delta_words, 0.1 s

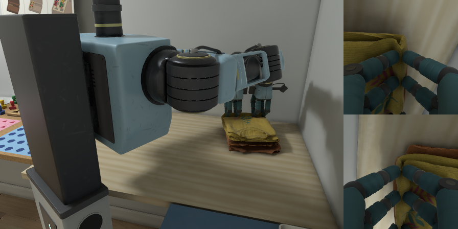R 352 392 959, 0 98 18, -3 18 -98, 0, tips 18 -8 130, 19 9 130, -19 10 128, -19 -7 130. L 242 393 966, 0 98 18, 3 -18 98, 1, tips 19 9 130, 19 -9 130, -19 -9 130, -19 8 130. Base. Camera 465, -1 38 93, 100 2 0

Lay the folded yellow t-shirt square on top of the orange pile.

R right 0 open 35t500481501i500517501m500517503r500481501 L right 0 tipaway 0 open 34t500518501i500482501m500482501r500518501 B500500500
